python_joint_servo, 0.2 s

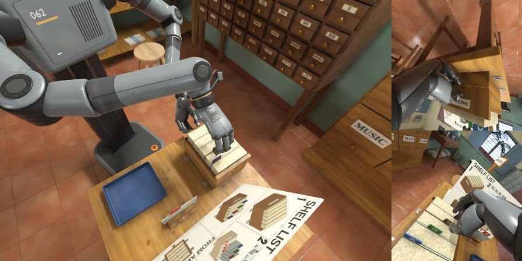R joints 78 18 -64 64 -144 81 -104, 662 71 172, 8 -2 -100, 96 -27 8, 28, tips 17 24 124, 25 69 125, 6 69 124, -15 70 121. L joints 2 55 -50 115 -2 -15 -93, 527 127 59, 96 -28 -1, 18 59 79, 14, tips 15 -33 123, 25 -62 124, 6 -64 124, -14 -59 121. Torso joints 664. Camera 792 -212 661, -35 45 -82, 77 64 2
right.servo_j([1.353, 0.321, -1.111, 1.119, -2.520, 1.415, -1.816])
right.gripper.move(0.028)
right.move_thumb(0.017, 0.024, 0.124)
right.move_index(0.025, 0.069, 0.125)
right.move_middle(0.006, 0.069, 0.124)
right.move_ring(-0.015, 0.070, 0.121)
left.servo_j([0.043, 0.959, -0.866, 2.003, -0.041, -0.259, -1.624])
left.gripper.move(0.014)
left.move_thumb(0.015, -0.033, 0.123)
left.move_index(0.025, -0.062, 0.124)
left.move_middle(0.006, -0.064, 0.124)
left.move_ring(-0.014, -0.059, 0.121)
torso.move(0.664)

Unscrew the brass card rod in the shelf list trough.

right.servo_j([1.353, 0.322, -1.111, 1.120, -2.520, 1.416, -1.816])
right.move_thumb(0.016, 0.025, 0.123)
right.move_middle(0.006, 0.070, 0.124)
left.servo_j([0.016, 0.949, -0.840, 1.888, 0.192, 0.178, -1.456])
left.gripper.move(0.000)
left.move_thumb(0.021, -0.063, 0.110)
left.move_index(0.024, -0.045, 0.117)
left.move_middle(0.006, -0.054, 0.120)
